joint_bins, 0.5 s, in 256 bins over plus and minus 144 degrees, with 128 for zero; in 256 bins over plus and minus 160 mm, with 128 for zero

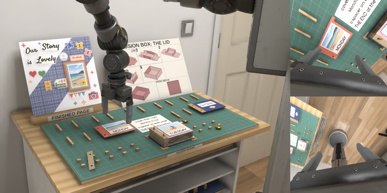R joints 158 7 -123 137 -27 33 -141, 305 -86 1318, 0 0 -100, 0 -100 0, 110. L joints 47 97 -101 109 -36 -11 -106, 191 604 934, 0 -1 -100, -38 -93 1, 110. Torso joints 918. Base. Camera -842 189 1448, 89 27 -37, 30 -95 3

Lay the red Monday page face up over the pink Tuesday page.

128 128 128 128 128 128 128 255 126 126 127 121 132 132 112 254 128 128 128 128
